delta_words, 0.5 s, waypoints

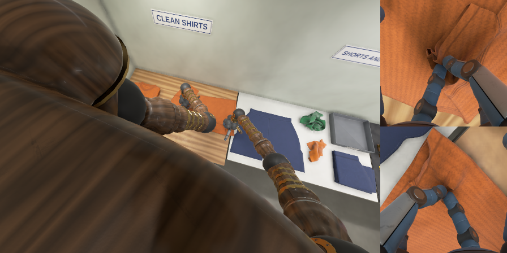R 343 1100 381, 0 100 0, -96 0 27, 0, tips 0 -7 179, 116 0 177, 0 11 181, -121 0 176. L -36 1081 585, 0 100 0, 78 0 -62, 0, tips 0 11 182, 116 0 177, 0 -6 182, -116 0 177. Base. Head 38 70. Camera 1936, 0 94 33, 100 0 0

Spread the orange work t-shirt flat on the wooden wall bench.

R left 2 up 13 near 8 tipright 1t500527482i500500500m500460468r500500500 L left 5 up 35 near 19 tipaway 0t500468479i500500500m500543470r501500500
